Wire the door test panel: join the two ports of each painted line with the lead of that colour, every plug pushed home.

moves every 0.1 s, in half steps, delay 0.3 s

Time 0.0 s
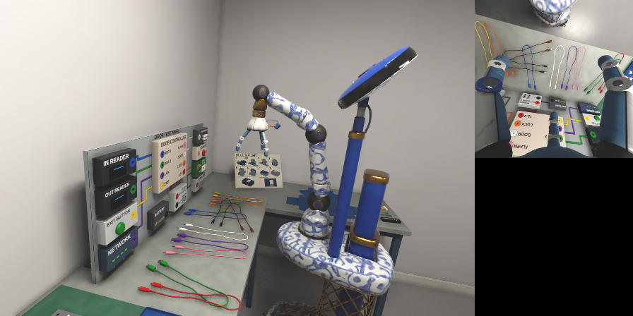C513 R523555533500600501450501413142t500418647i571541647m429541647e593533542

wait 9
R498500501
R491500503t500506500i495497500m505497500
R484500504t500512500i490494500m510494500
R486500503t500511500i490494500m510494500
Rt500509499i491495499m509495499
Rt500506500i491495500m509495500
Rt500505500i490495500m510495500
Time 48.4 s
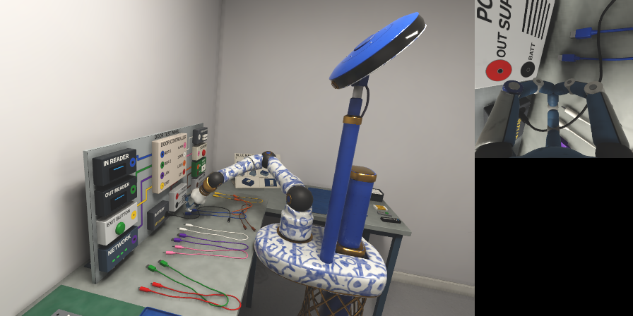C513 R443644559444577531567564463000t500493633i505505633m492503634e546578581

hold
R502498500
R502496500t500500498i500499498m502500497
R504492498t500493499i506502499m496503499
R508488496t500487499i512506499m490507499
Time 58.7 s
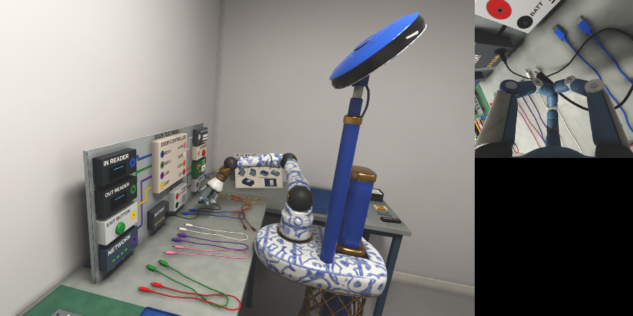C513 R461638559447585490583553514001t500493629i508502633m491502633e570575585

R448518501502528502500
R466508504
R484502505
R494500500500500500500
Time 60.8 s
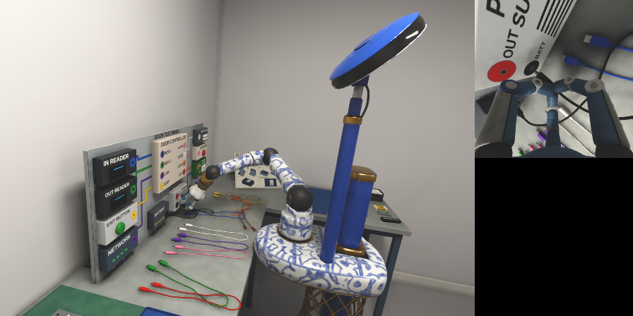C513 R440644561447584512582555482001t500492629i508502633m492502633e548573580

R492506498
R492504496e492510500
R492500500
R492498502
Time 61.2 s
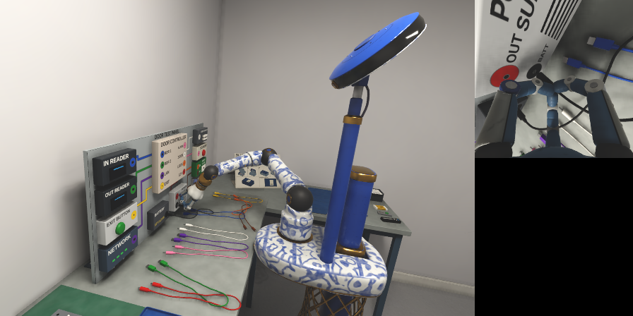C513 R438645561447584513582555481001t500492629i508502633m492502633e546573580

R494498502
R494498502t500511492i476489478
hold
hold
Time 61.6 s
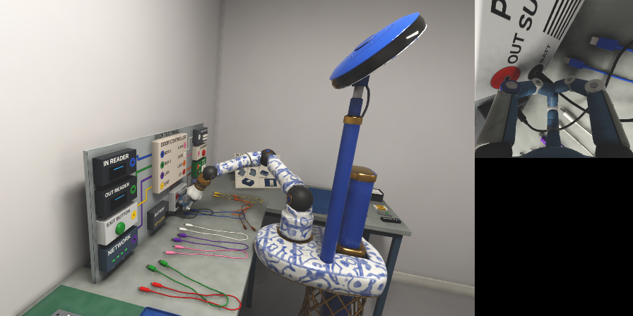C513 R437645560447584512582555481000t500493629i508502633m492503633e545574580

R490498505
R486496507
R482496505t500511492m523488478
R478498505
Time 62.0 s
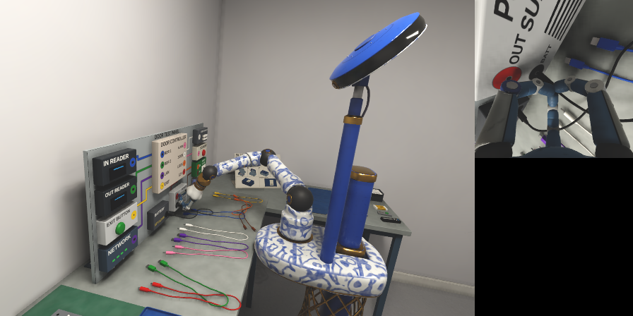C513 R437645561447584512582555481000t500493629i508503633m492503633e545574580

R478500505i476487477
R478498505
R478502503t500510492m524486478
R480504501
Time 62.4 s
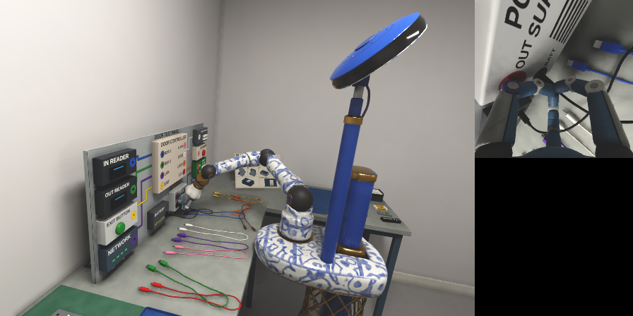C513 R435644561447584512582554481000t500495629i508505634m492505633e543575579

R482502503i475485476m524485477
R486500505
hold
hold
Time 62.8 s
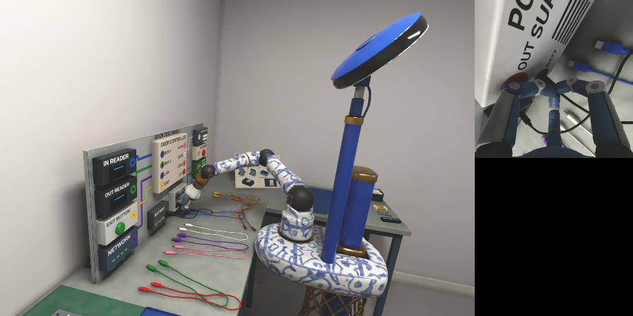C513 R435644561447584513582555481000t500496629i508506634m492506634e543575579

R494498502t500507493i478486479m521486480
R502496500t500498498i489492489m510493489
R504492498t500489502i503501497m497501497
R506486498t500486503i508505499m492505499
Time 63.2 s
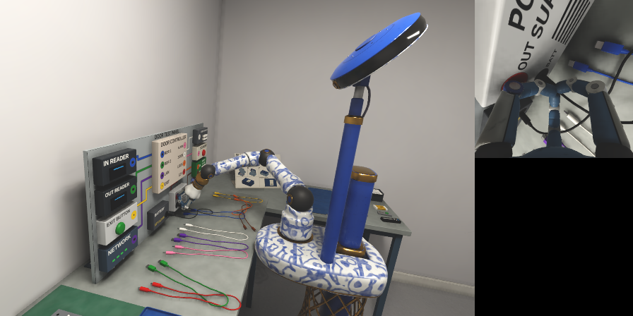C513 R435644561447584512582555481000t500496629i508506634m492506634e543575579

R514474497i510507499m491507500
R526464493t500491502e526480503
R551462477t500497501i503502501m497502501e542472504
R576464458e556460501
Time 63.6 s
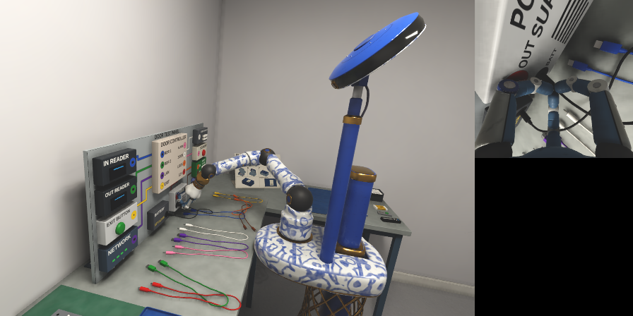C513 R436642561446583513581555481012t500485631i512507632m488507632e545572579

R582468433i499500500e550456493
R575474414t500501500e531458486
R560484397498498496500e505462482
R548494387e479466477
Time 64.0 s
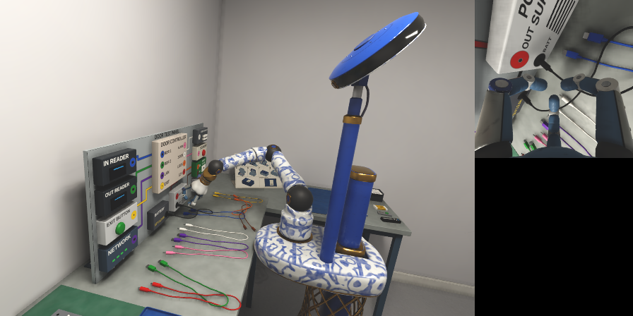C513 R449634554446583513581555481024t500480633i517510633m483510633e556564579

R536506382e452474471
R523520381e428482466
R508538385500498496500e404498459
R490552396e391514456
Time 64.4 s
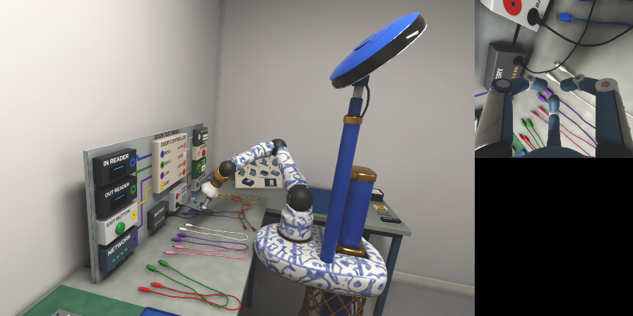C513 R461632532447584512582555482023t500481633i517510632m483510633e552557574

R468558426e402530461
R454554456e420538470
R457538482e451532485
R470520498
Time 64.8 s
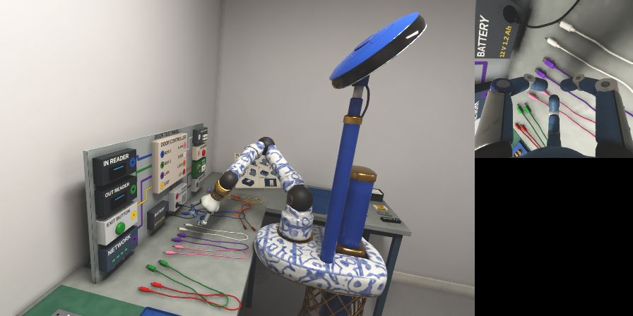C513 R462641509448585512583553482023t500481633i517510632m483510633e531559565

R484506505
R494502502
hold
hold
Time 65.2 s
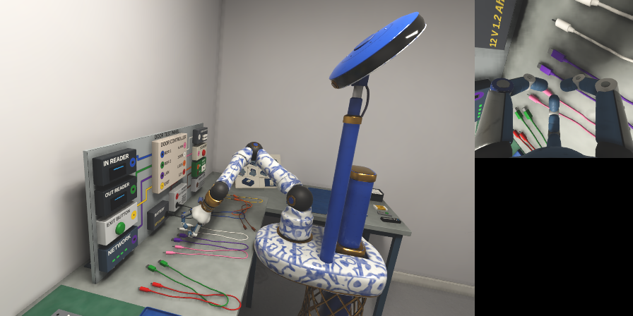C513 R453648505448585512583553482023t500481633i517510632m483510633e524564563

hold
R492510502500502500500
R482524503500504500500
R470536504500506500500
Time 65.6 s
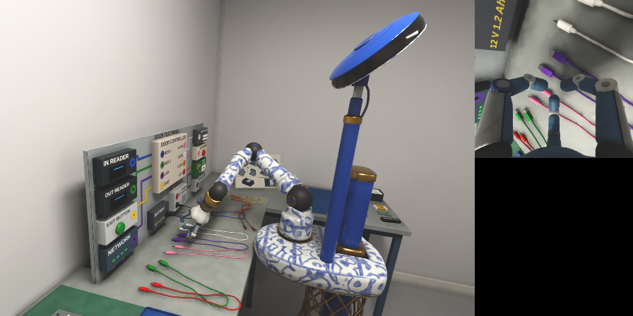C513 R453648505448585511583553482023t500481633i517510632m483510633e524564563

R466544506500508500500
R474542505
R486534503500504500500e482530497
R494524500
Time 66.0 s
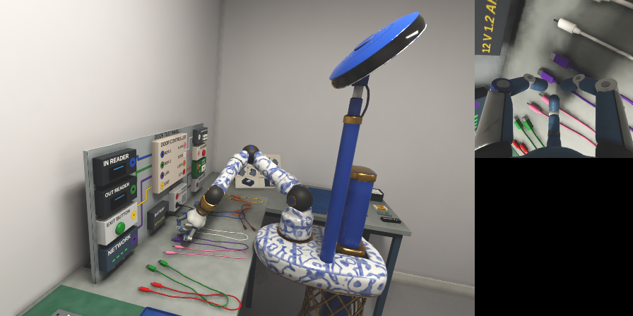C513 R447655506449585513582553478023t500481633i517510632m483510633e518569561

R498516500
R500510500
Rt500505500i496499501m504498501
Rm504499501
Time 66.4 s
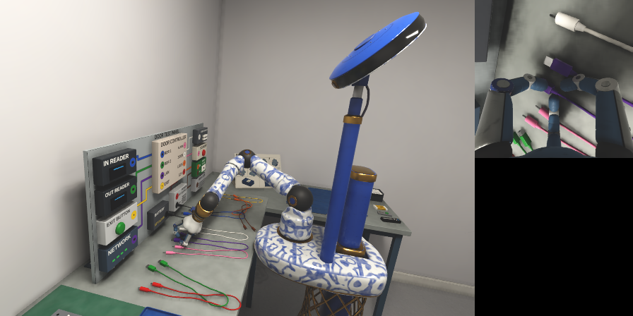C513 R445660506449585514582553477022t500481633i517509632m483509632e516573560

Rt500499500
Rt500498500i495499500m501501500
Ri494499499
Ri494499500
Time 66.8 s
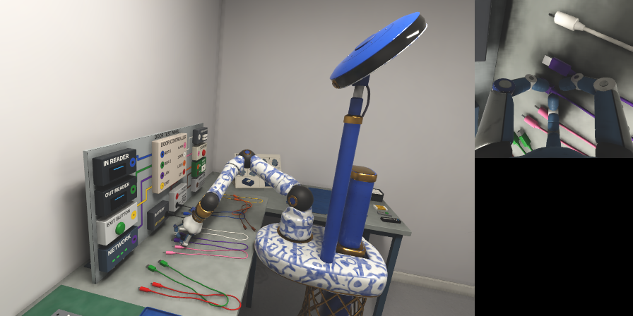C513 R446660506449585515582553477018t500483632i516507633m485507633e516573560

Ri494499500
Ri494499500
Ri494499499
Ri494499499
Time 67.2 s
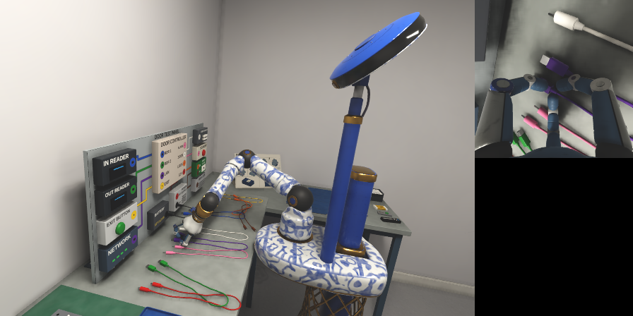C513 R446660506449585514582553477016t500481632i513505633m486507632e516573560

Ri495498500
Ri496498500
Rt500504499i496498497m504499498
Rt500505498i496498496m505498498
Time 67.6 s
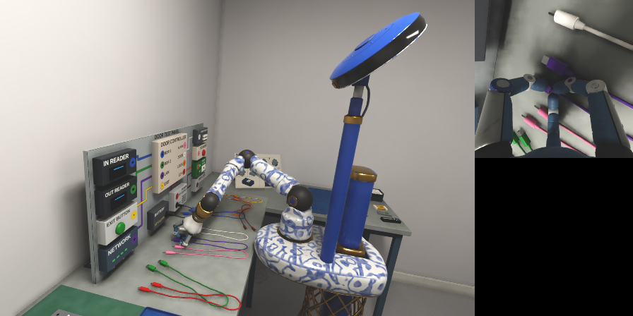C513 R446660506449585514582553477012t500481632i507503633m486507632e516574561

R498502502502500500500
R500496502t500504499
R500488502i496498497m505498498
R500482500t500503500i495498496m505498497
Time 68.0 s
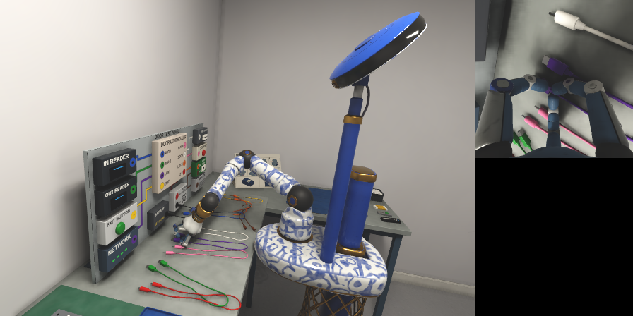C513 R445660506449585514582553477008t500483631i505502632m487506631e516574561

R500478500t500503499i493497495m506497497
R500472500t500504499m507497496
R500470500i491496494m508497496
R500472500t500503499i490496493m509496495
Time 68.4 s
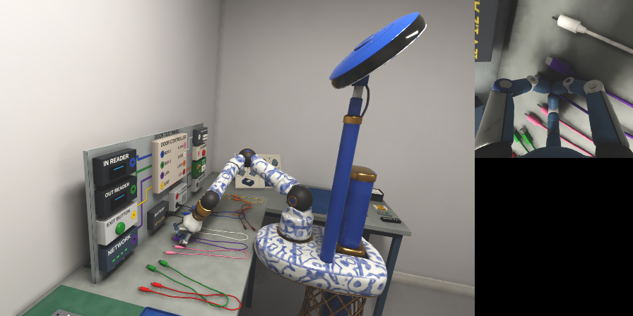C513 R445657507449585514582553477006t500486630i506502632m488506631e517571560

R500482500t500504498i489496492m510496494
R500492500t500504498i488496491m511496493
Rt500504498i487495491m511496493
Rt500505498i487495490m512495492
